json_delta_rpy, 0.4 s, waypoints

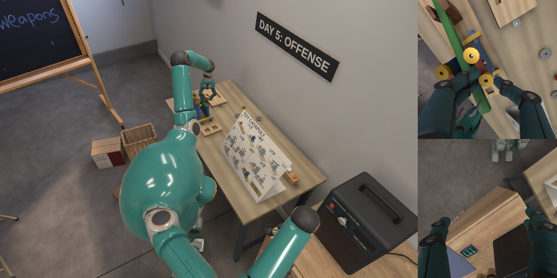R 453 -239 339, 0 0 -100, 0 100 0, 126, tips 0 -75 146, 12 74 147, -12 74 147. L 70 699 180, -4 0 -100, 100 5 -4, 20, tips 0 19 145, 12 -19 147, -12 -18 146. Base. Camera 242 -544 1204, -9 66 -75, 99 12 -1

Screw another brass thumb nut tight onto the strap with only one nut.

{"right": {"position": {"x": -0.1, "y": 0.1, "z": -0.9}, "rotation": {"roll": -0.2, "pitch": -0.1, "yaw": -0.1}, "middle": {"middle_x": 0.0, "middle_y": -0.1, "middle_z": 0.0}}, "left": {"position": {"x": 0.3, "y": -1.1, "z": -1.0}, "rotation": {"roll": -0.5, "pitch": -0.3, "yaw": -47.6}, "grip": 0.02, "thumb": {"thumb_x": 0.0, "thumb_y": -9.1, "thumb_z": -3.8}, "index": {"index_x": 0.0, "index_y": 8.0, "index_z": -3.1}, "middle": {"middle_x": 0.0, "middle_y": 4.7, "middle_z": -1.9}}, "base": {"forward": 0.2, "left": 0.4, "turn_left": 0.0}}
